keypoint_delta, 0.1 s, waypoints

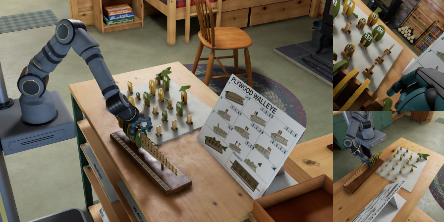R -96 960 1365, -6 99 11, 83 -1 55, 41, tips 12 2 105, 13 75 105, 5 37 65. Base. Camera 1059, 0 53 85, 100 0 0

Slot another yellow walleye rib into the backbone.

R499460519507500511497500493t500508500i500490500m500500497 B500499500
